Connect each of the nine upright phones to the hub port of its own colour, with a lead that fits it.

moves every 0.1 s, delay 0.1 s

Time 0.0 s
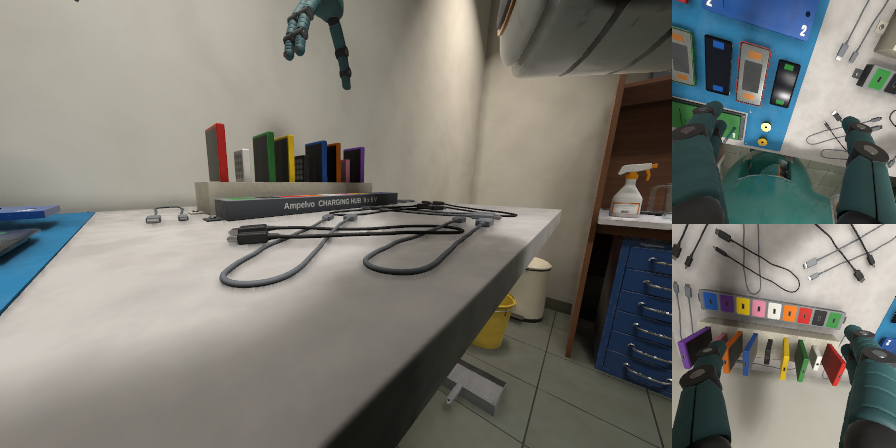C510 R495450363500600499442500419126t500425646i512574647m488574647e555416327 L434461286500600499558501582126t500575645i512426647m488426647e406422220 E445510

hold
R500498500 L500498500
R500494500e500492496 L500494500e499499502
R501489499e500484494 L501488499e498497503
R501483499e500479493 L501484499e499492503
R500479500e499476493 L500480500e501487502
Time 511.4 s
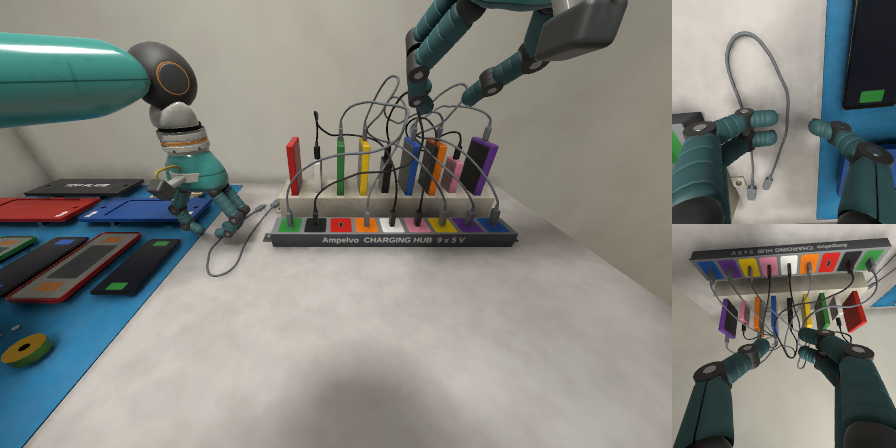C533 R529505317500571571400500500031t500475645i512524646m488524647e604455273 L447560332500600500401500516030t500532634i512486630m488486630e403499272 E500533

Lt500492498
Lt500487499
Lt500493497i500505498m500505498
Lt500486492i500511494m500511494
Lt500496501i500499501m500499501
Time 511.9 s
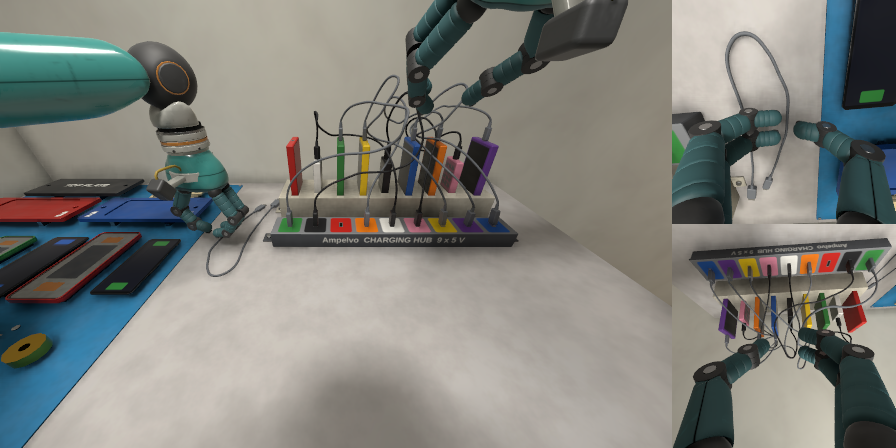C533 R529505317500571571400500500031t500475645i512524646m488524647e604455273 L447560332500600500401500516009t500517629i512490630m488490630e403499272 E500533

Lt500498503
Li500494503
hold
hold
L499501500
L498504500
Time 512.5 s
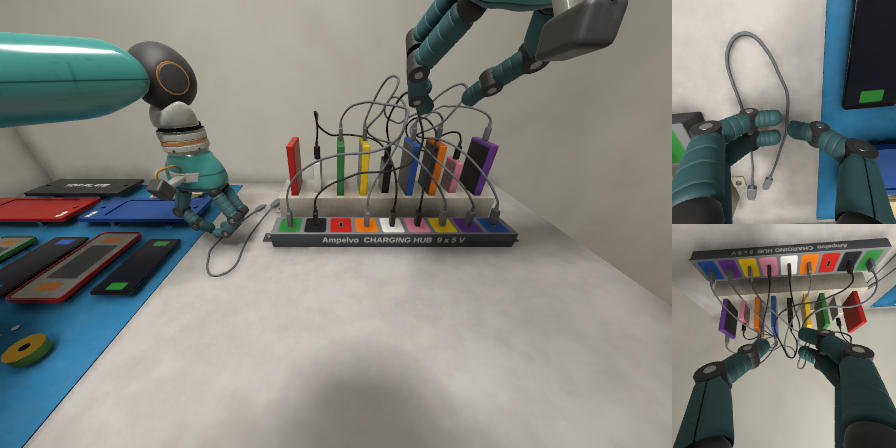C533 R529505317500571571400500500031t500475645i512524646m488524647e604455273 L447560332500600500401500516005t500512629i512490631m488490631e403499272 E500533

L498505500501499500500
L499506500
L500506500
L500506500
L500506500
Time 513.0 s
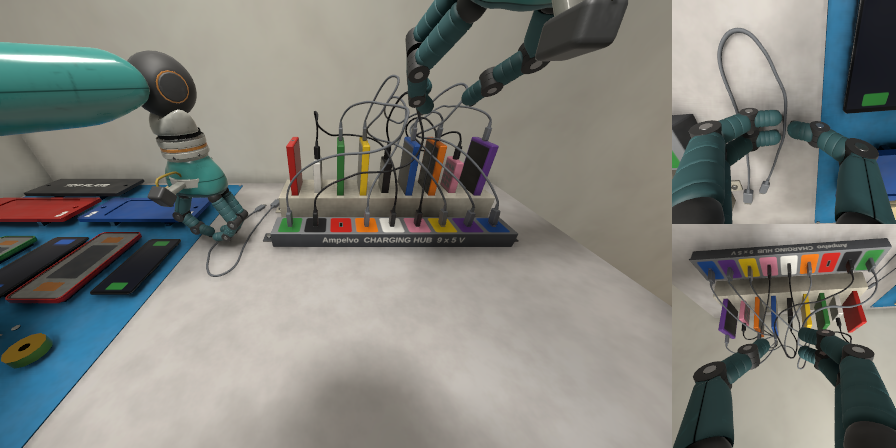C533 R529505317500571571400500500031t500475645i512524646m488524647e604455273 L447563332500600501401500515006t500512629i512490631m488490631e403500271 E500533

L500506500
L500506500
L500506500
L500506500
L500500500
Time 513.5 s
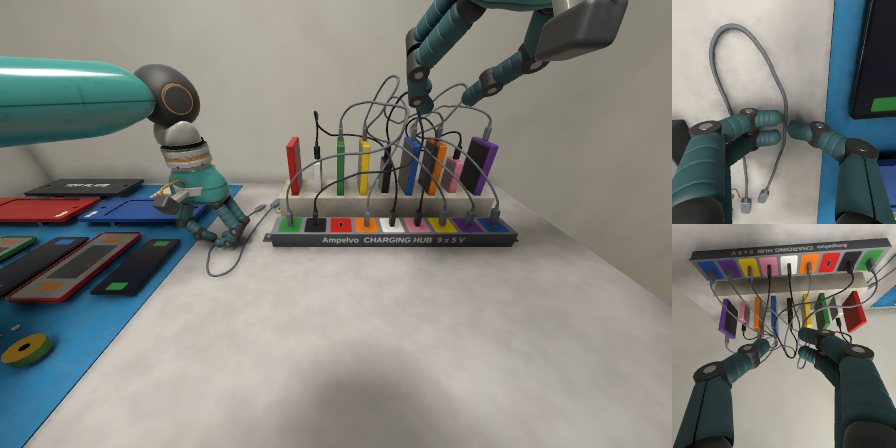C533 R529505317500571571400500500031t500475645i512524646m488524647e604455273 L447566332500600500401500515005t500512629i512490630m488490631e404502271 E500533

hold
Lt500500501i500499501
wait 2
Li500499501
Lt500499500i500500501m500501500
Lt500495500i500505500m500505500
L500501500
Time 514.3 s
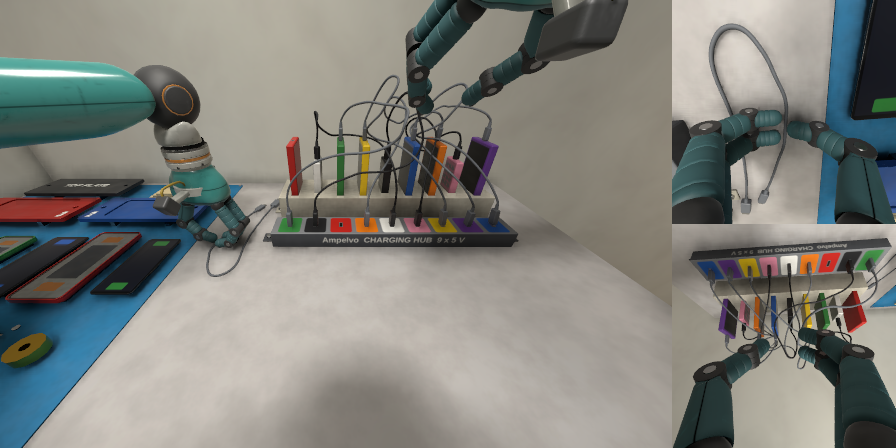C533 R529505317500571571400500500031t500475645i512524646m488524647e604455273 L447566332500600500401500515005t500511629i512490631m488490631e404502271 E500533

Lt500495500i500505500m500505500
L500502500t500496500i500505500m500505500
Lt500496500i500505500m500505500
Lt500500499i500506499m500506499
Lt500497498i500503498m500503498
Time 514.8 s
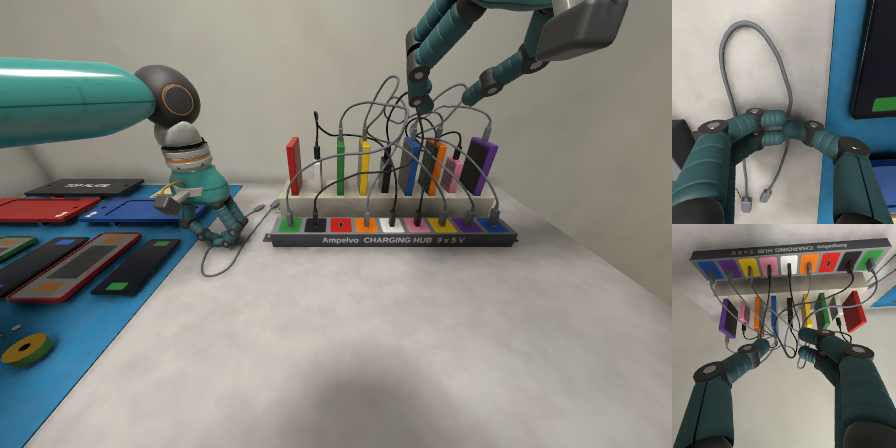C533 R529505317500571571400500500031t500475645i512524646m488524647e604455273 L447566333500600501401500515000t500507630i512495631m488495632e404502271 E500533

L499502500t500494496i500505497m500505497
Lt500490494i500506495m500507495
Li500506496
hold
hold
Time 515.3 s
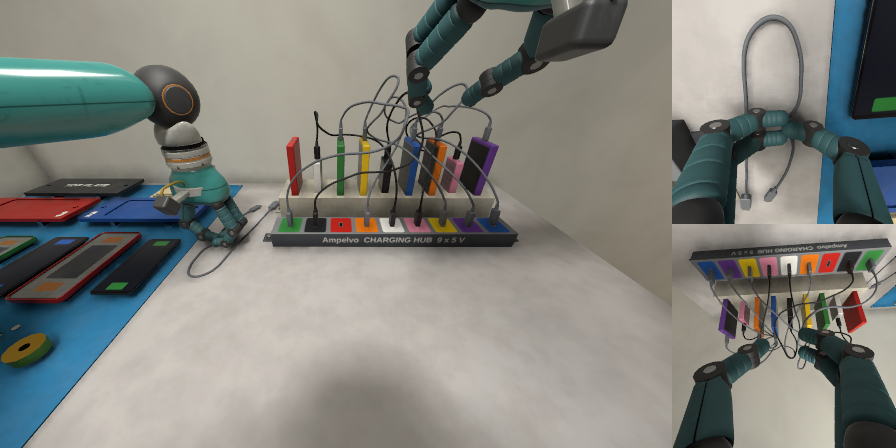C533 R529505317500571571400500500031t500475645i512524646m488524647e604455273 L447566332500600501401500515000t500506630i512496631m488497631e404502271 E500533

hold
hold
hold
hold
L500494498
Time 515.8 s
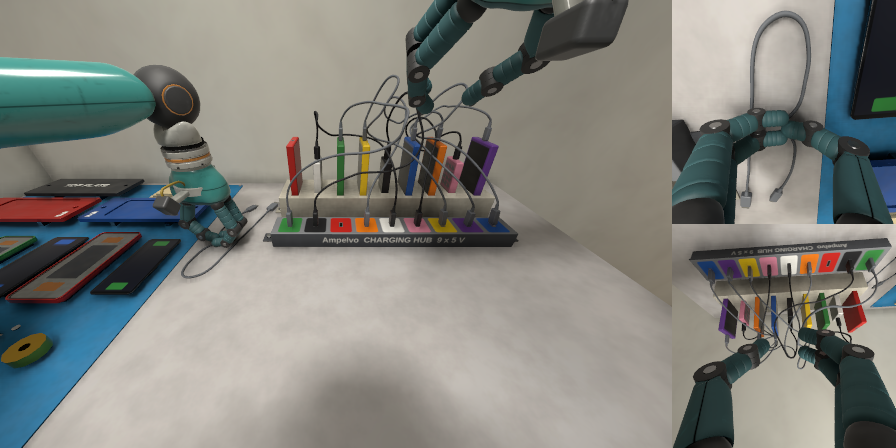C533 R529505317500571571400500500031t500475645i512524646m488524647e604455273 L447566332500600501401500515000t500506630i512496631m488497631e404502271 E500533

L500485496500501500500
L500471490500502499500
L501462482500504498500
L500454474500509496500
L500449466500513494500
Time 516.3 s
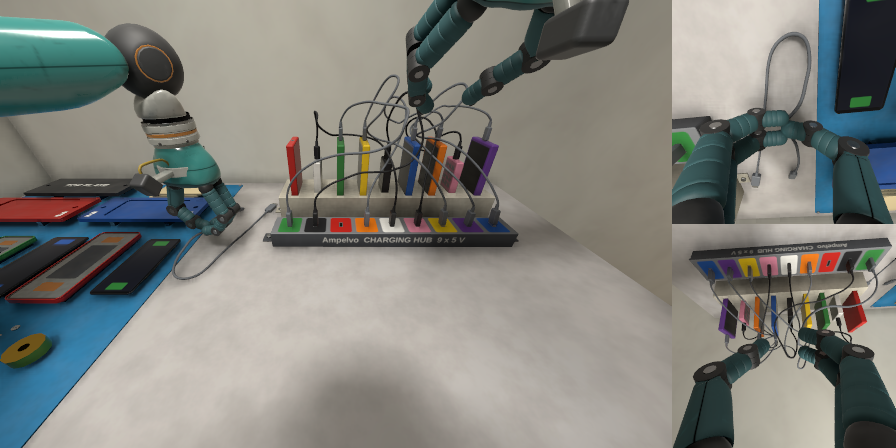C533 R529505317500571571400500500031t500475645i512524646m488524647e604455273 L447555328501600501402501518000t500506630i512496631m488497631e399498269 E500533

L501447463501518492500
L501446463501522490500
L502444466502523490500
L503442472503523490500
L506439479504524489500
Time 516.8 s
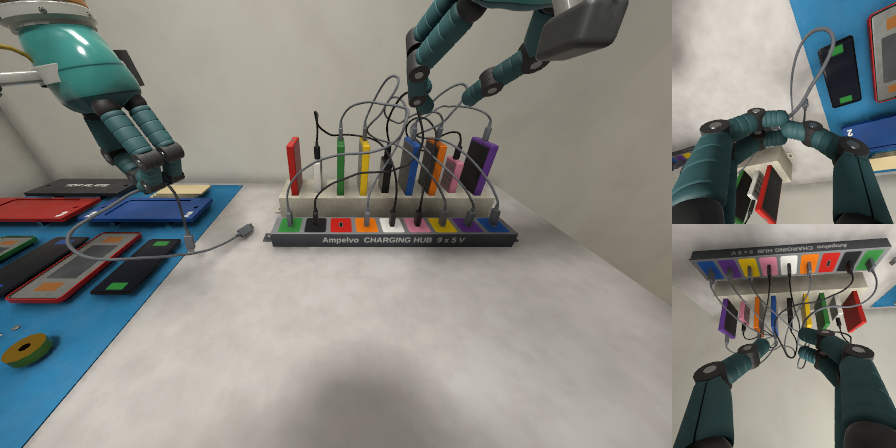C533 R529505317500571571400500500031t500475645i512524646m488524647e604455273 L447526310516599501414513549000t500506630i512496631m488497631e384488261 E500533

L508437486505524489500e491470498
L512437492506523489500e496467503
L517439497507522489500e505474509
L527446504508522489500e516484518
L536454509509522489500
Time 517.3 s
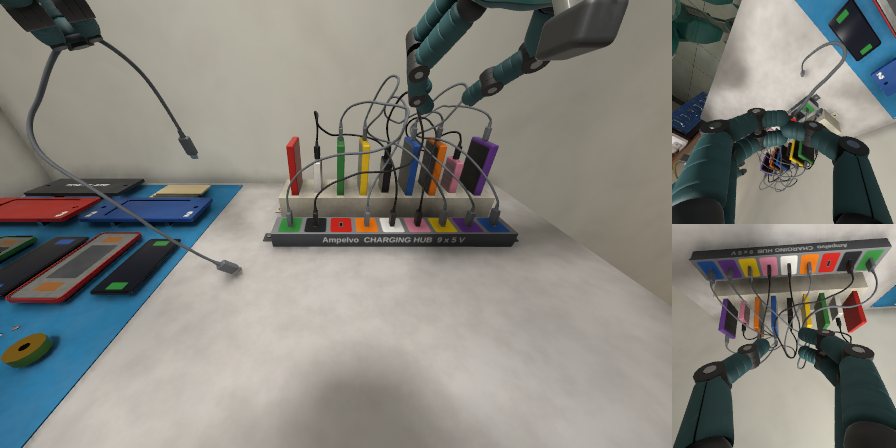C533 R529505317500571571400500500031t500475645i512524646m488524647e604455273 L453494303535594500446520582000t500506630i512496631m488497631e381474261 E500533

L546467514510521489500
L553477517511521489500
L558486519512520490500
L559492520513519490500
L554497518512516490500
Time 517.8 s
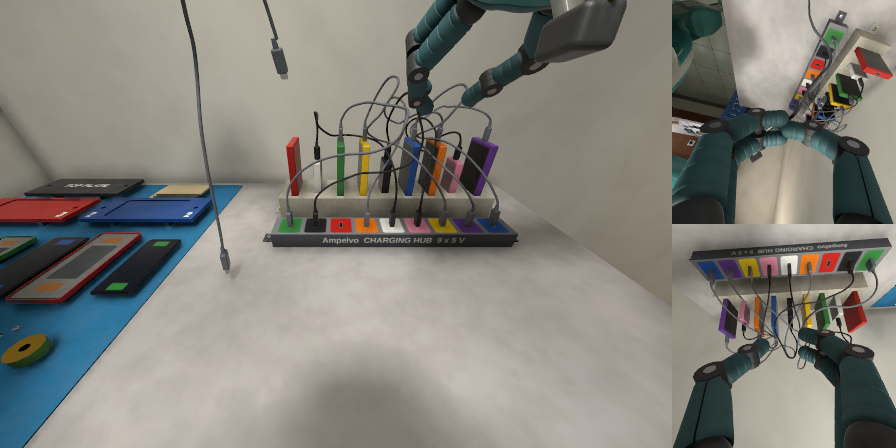C533 R529505317500571571400500500031t500475645i512524646m488524647e604455273 L478477310553585499486510599000t500506630i512496631m488497631e398472276 E500533

L546499516511513491500
L533498513508510494500
L521495510505506496500
L510490508503503498500
R499501500 L503485508
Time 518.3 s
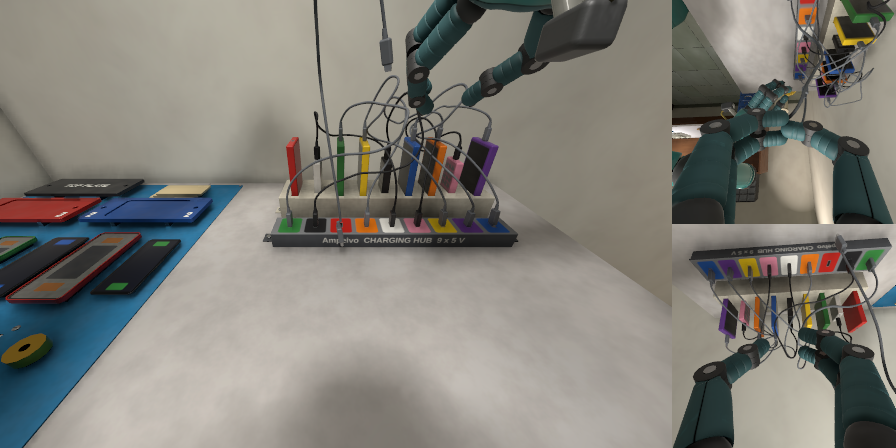C533 R529505317500571571400500500031t500475645i512524646m488524647e604455273 L500475317564577499510494599000t500506630i512496631m488497631e414474283 E500533

R492505498502498500500 L500483508
R483512497504496501500 L500483509
R470521495508494501500 L500482509
R460527493511492501500 L500481509
R454531491512490501500 L499483508
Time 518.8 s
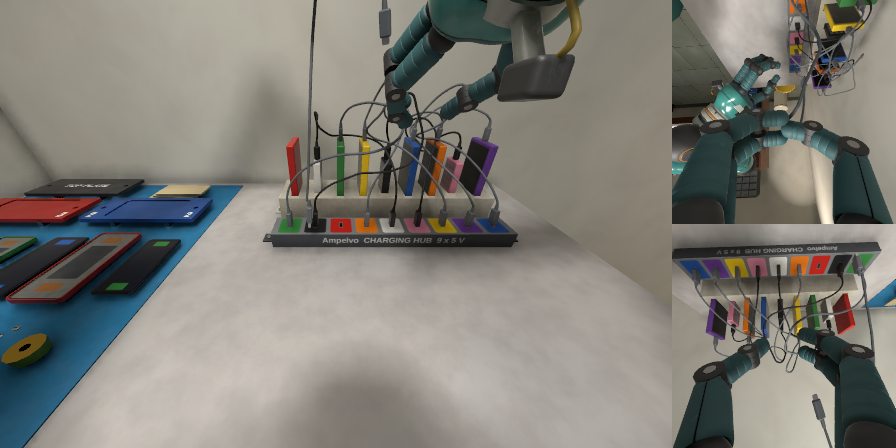C533 R522510316495566575400499494031t500475645i512524646m488524647e598460276 L501466322564577499510493599000t500506630i512496631m488497631e419467285 E500533

R455530492512490502500 L499485508
R465524494510493501500 L500488506
R477516496507495501500e479516506 L501492504
R489508498 L500496501
hold
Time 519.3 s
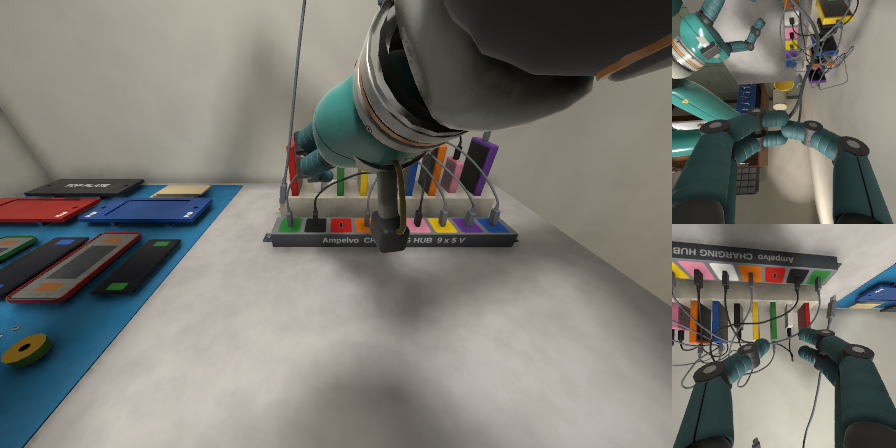C533 R501523312483551584402500480031t500475645i512524646m488524647e582476283 L501458326564577499510493599000t500506630i512496631m488497631e422460286 E500533

L500499500
hold
hold
hold
hold
